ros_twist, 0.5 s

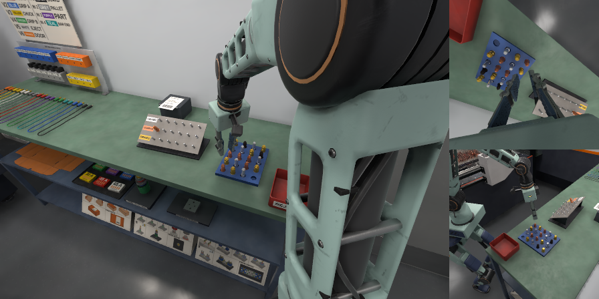R 505 43 124, 20 2 -98, -34 94 -5, 27. Base. Camera 3 122 561, 74 -11 -66, -15 -99 0

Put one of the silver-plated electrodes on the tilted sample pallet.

twist: {linear: {x: -0.063, y: -0.102, z: -0.075}, angular: {x: 0.07, y: 0.09, z: -0.09}}
gripper: {position: 0.027}
cmd_vel: {linear: {x: 0.000, y: 0.000}, angular: {z: 0.000}}
